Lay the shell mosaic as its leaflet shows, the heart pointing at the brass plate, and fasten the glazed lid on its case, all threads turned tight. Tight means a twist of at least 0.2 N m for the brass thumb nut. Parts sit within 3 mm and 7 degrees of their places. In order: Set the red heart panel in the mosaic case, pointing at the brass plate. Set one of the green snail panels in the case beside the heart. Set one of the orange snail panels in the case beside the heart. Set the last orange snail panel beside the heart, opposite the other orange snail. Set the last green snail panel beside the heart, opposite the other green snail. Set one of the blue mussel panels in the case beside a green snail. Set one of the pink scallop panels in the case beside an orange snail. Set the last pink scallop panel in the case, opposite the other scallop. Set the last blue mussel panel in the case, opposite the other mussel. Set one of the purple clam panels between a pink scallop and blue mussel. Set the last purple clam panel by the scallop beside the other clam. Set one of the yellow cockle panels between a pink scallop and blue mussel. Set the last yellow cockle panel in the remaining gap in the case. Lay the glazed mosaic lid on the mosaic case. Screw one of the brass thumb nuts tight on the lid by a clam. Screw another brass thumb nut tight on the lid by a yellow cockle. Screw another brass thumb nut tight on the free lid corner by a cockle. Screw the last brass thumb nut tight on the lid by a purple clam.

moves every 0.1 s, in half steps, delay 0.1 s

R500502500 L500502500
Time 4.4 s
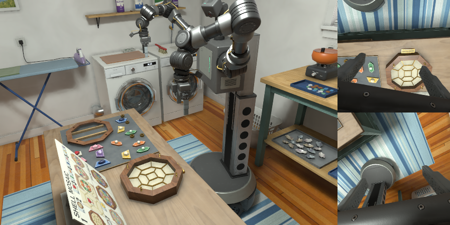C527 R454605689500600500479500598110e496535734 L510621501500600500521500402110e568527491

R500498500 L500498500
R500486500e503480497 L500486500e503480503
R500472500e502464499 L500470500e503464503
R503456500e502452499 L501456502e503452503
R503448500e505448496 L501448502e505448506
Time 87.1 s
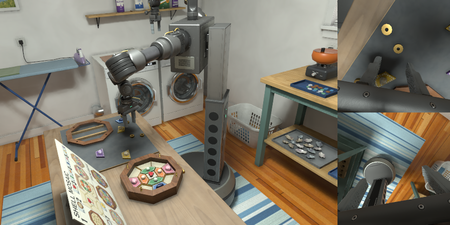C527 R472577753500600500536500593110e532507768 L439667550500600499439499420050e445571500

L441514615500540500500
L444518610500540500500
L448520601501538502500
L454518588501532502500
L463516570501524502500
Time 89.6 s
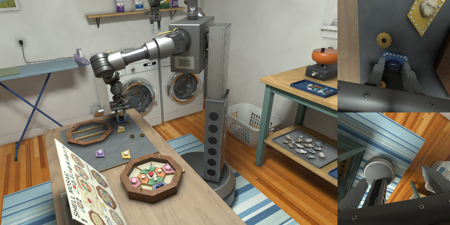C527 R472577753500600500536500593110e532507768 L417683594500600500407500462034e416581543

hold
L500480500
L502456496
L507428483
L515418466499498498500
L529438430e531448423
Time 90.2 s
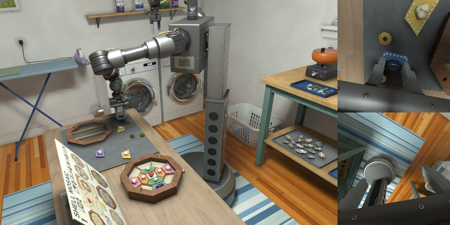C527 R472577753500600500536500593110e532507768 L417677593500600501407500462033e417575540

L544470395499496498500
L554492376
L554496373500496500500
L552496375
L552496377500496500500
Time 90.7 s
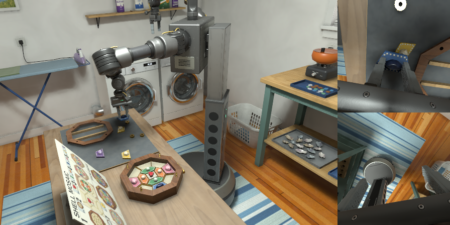C527 R472577753500600500536500593110e532507768 L428666567500600500408500460033e432569514

L552496377
L554496376
L552496375497498500500
L552496375497496500500e659504436
L552496377500496500500e656504454
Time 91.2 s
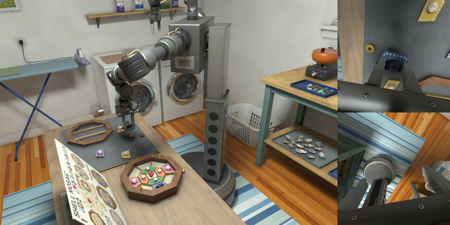C527 R472577753500600500536500593110e532507768 L441664535500600500409500458033e467569487

L554498376500496500500e650494468
L552500375e633488482
L551504376498496501500e614488494
L549512380e601494500
L547520387e578496504
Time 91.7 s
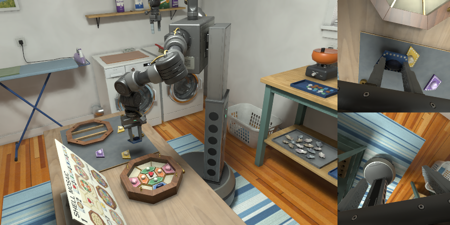C527 R472577753500600500536500593110e532507768 L454663503500600501411500455033e503568479

L541522404499498498500e555498505
L532518421
L521514445497498500500
L514510464
L507506483
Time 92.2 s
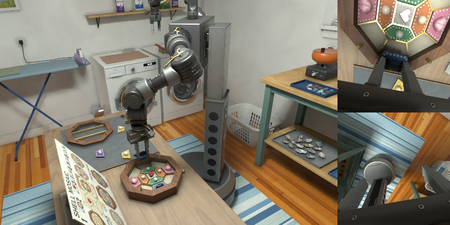C527 R472577753500600500536500593110e532507768 L463667481501600501411501454033e515568480

L503502495500500500500
L500502500
hold
hold
hold
hold
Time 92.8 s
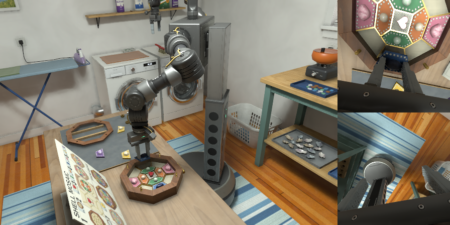C527 R472577753500600500536500593110e532507768 L464667477500600500412500453033e516568480

L498502501
hold
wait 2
L500520500501500502500
L501538502
L500550503501500502500
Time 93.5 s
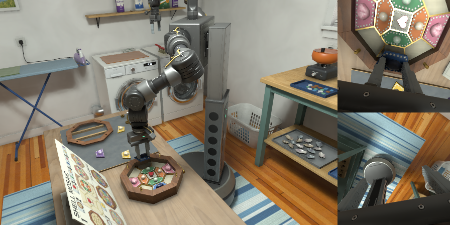C527 R472577753500600500536500593110e532507768 L464669478500600500412500453033e515568480

L498548501501500502500
L497538503
L497526503e497514500
L500518503
L500516503
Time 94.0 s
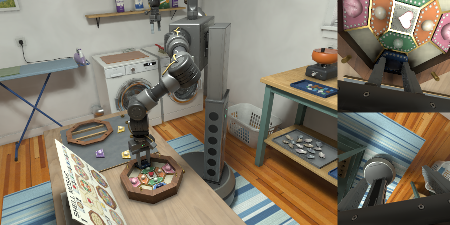C527 R472577753500600500536500593110e532507768 L464678478499600501412500453033e512573480

hold
hold
hold
hold
L498504501501500502510
L498504501501500502508
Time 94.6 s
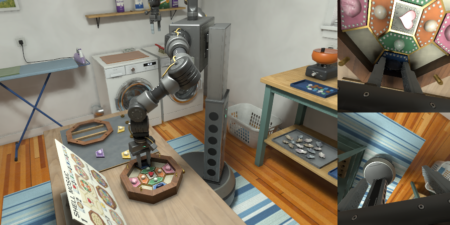C527 R472577753500600500536500593110e532508767 L464680478500600501412500453033e512574480

hold
hold
hold
hold
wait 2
L502502499
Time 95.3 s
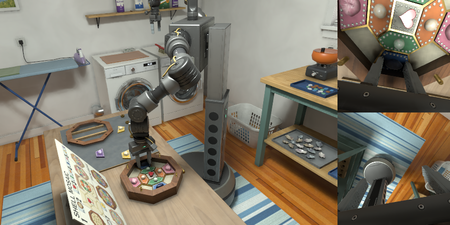C527 R472577753500600500536500593110e532508767 L464681478499600502412500453041e512574480

hold
hold
hold
L500482500
L499460498500500500507
L496432501500496500500
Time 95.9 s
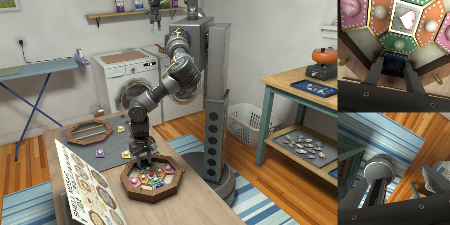C527 R472577753500600500536500593110e532508767 L464679478499600502412500453041e513573480

L486416505499490498500e513466499
L448438511499486498500
L407476515502484499500
L378504519502482499500
L371516520500482497500
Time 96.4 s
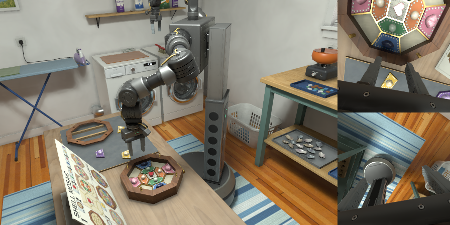C527 R472577753500600500536500593110e532508767 L457664480499600501415499447048e508568479

L374520520499484498500
L377518520498484501500
L376514516498482501500
L375510509498482501500
L374508501500484500500
